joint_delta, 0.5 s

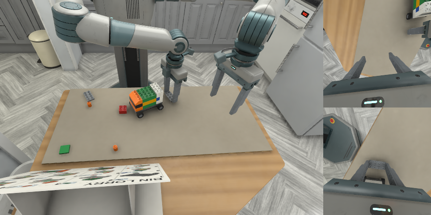R joints 90 -11 -101 86 -89 79 -19, 484 209 35, 0 0 -100, 90 43 0, 63. L joints 108 50 -109 90 -79 85 -27, 651 369 157, 0 0 -100, -90 -43 0, 90. Torso joints 568. Base. Camera 1064 92 594, -67 9 -74, 8 100 5

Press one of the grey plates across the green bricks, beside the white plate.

R596570585545589578471490 B500500500
